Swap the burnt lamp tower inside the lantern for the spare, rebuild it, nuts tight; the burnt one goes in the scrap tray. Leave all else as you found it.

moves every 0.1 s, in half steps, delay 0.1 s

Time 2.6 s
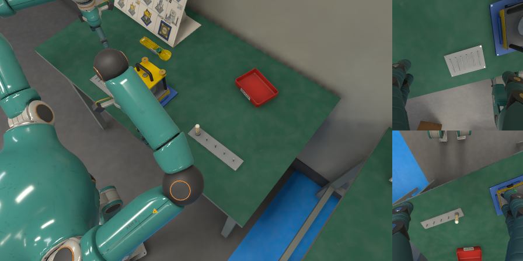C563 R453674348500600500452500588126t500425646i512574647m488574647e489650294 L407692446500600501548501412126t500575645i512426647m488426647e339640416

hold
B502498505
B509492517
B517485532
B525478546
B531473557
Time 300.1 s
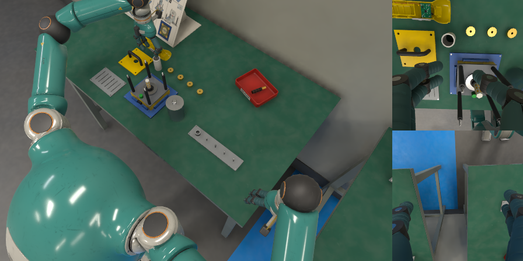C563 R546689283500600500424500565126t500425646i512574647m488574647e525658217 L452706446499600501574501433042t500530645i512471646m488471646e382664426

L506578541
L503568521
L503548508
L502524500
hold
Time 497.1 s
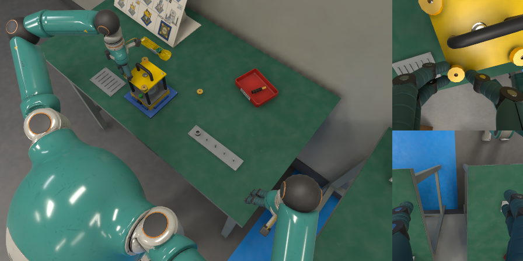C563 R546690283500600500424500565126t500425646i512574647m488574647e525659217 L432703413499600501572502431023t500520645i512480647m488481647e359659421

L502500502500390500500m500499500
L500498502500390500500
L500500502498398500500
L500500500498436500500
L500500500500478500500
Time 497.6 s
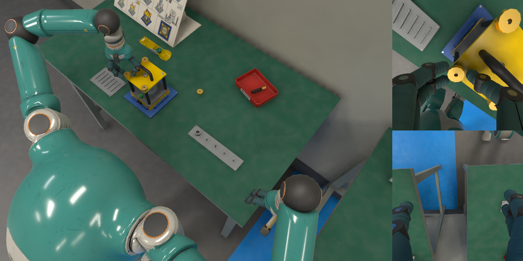C563 R546689283500600500424500565126t500425646i512574647m488574647e525659217 L432703414499600500600501503024t500521645i512480647m488480647e358658420

hold
L500500500500500500500
Lt500496500i500504500m500504500
Lt500496499i500503499m500503499
Lt500487495i500511496m500511496
L500500500500502500500t500498499i500502499m500503499
L500500500500508500500t500493497i500506498m500507498
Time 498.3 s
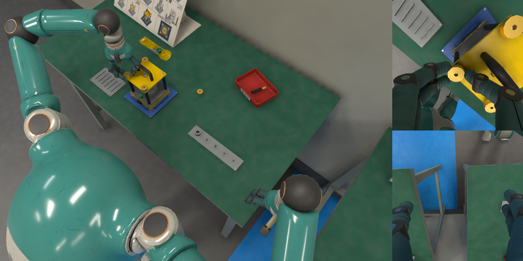C563 R546689283500600500424500565126t500425646i512574647m488574647e525659217 L432703414499600500600501504016t500517644i512484646m488483646e358658420

L500500498500540500500t500487495i500510497m500511497e500494498
L500500498500576500500t500482492i500514495m500515494
L500500498502598500500m500514495
L498500498502606500500t500483493
L498500498500608500500
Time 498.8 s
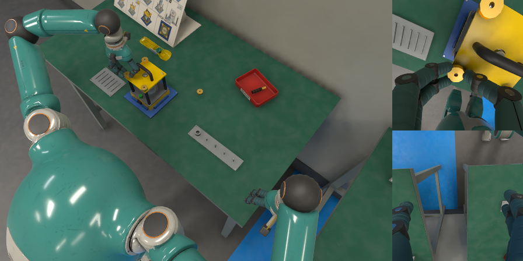C563 R546689283500600500424500565126t500425646i512574647m488574647e525659217 L431703413499600501579502439014t500516644i512485645m488485646e359658421

L498500500500610500500t500482492i500514495m500514495e496500499
L498498500500612500500
L498498500500610500500t500483492i500513495
L498500500500610500500t500484493i500512495m500513495
L498500500500602500500t500485494i500511496m500512496
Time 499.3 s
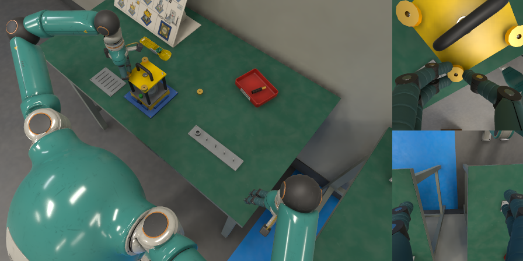C563 R546689283500600500424500565126t500425646i512574647m488574647e525659217 L431703413499600502499502400014t500516644i512485646m488485646e359660421

L500500500500564500500t500486494m500511496
L500500500500524500500
Lt500487495i500510497
Lm500510496
Lt500491496i500507497m500508497
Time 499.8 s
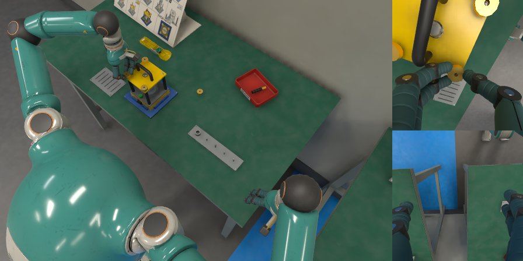C563 R546689283500600500424500565126t500425646i512574647m488574647e525659217 L431703413499600502460501408014t500516644i512485646m488484646e359661421

Lt500497499i500503499m500503499
L500500500500492500500t500501500i500499500m500499500
L500500500500458500500t500502500i500498500m500498500e501490496
L502500500500424500500t500502500i500498500m500498500
L502500500500402500500
L502500500500394500500
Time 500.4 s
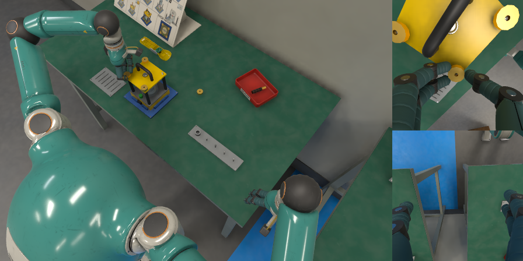C563 R546689283500600500424500565126t500425646i512574647m488574647e525659217 L431703413499600502509502400020t500519645i512482646m488482646e359659421

L502500500500392500500
L502500500500390500500e496492497
L502500500500390500500i500499500m500499500
L502500502500390500500
L500500502498390500500i500499500
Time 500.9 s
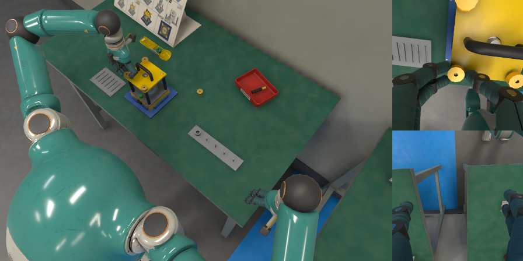C563 R546689283500600500424500565126t500425646i512574647m488574647e525659217 L432703414498600501590502457021t500519645i512482646m488481646e359658421

L500500502500398500500e493490495
L500500502500438500500t500501500i500499500
L500498500500478500500
L500500500
Lt500501500i500499500m500499500
